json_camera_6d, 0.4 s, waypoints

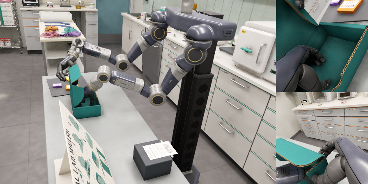R -370 -77 1210, 38 89 -26, -83 20 -52, 50, tips 14 10 124, 23 75 125, 6 75 125, -10 40 66, -21 39 60. L -289 73 1223, -7 89 46, 98 14 -14, 44, tips 15 -17 124, 24 -77 125, 6 -75 125, -10 -41 61, -21 -40 55. Base. Camera 1519, 7 -89 -46
{"right": {"position": [-0.370, -0.077, 1.210], "rotation": [0.413, -0.412, -0.812, -0.827, 0.204, -0.524], "gripper": 0.050, "thumb": [0.014, 0.010, 0.124], "index": [0.023, 0.075, 0.125], "middle": [0.006, 0.075, 0.125], "ring": [-0.010, 0.040, 0.066], "little": [-0.021, 0.039, 0.060]}, "left": {"position": [-0.289, 0.073, 1.223], "rotation": [0.185, -0.440, 0.879, 0.980, 0.142, -0.136], "gripper": 0.044, "thumb": [0.015, -0.017, 0.124], "index": [0.024, -0.077, 0.125], "middle": [0.006, -0.075, 0.125], "ring": [-0.010, -0.041, 0.061], "little": [-0.021, -0.040, 0.055]}, "base": [0.000, 0.000, 0.000]}

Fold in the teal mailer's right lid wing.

{"right": {"position": [-0.370, -0.074, 1.211], "rotation": [0.350, -0.400, -0.847, -0.885, 0.155, -0.439], "gripper": 0.042, "thumb": [0.015, 0.011, 0.124], "index": [0.023, 0.068, 0.125], "middle": [0.006, 0.067, 0.125], "ring": [-0.010, 0.040, 0.065], "little": [-0.021, 0.039, 0.060]}, "left": {"position": [-0.286, 0.086, 1.228], "rotation": [0.188, -0.437, 0.880, 0.981, 0.134, -0.143], "gripper": 0.028, "thumb": [0.016, -0.024, 0.124], "index": [0.024, -0.074, 0.125], "middle": [0.006, -0.073, 0.125], "ring": [-0.010, -0.041, 0.059], "little": [-0.021, -0.040, 0.054]}, "base": [0.000, 0.000, 0.000]}
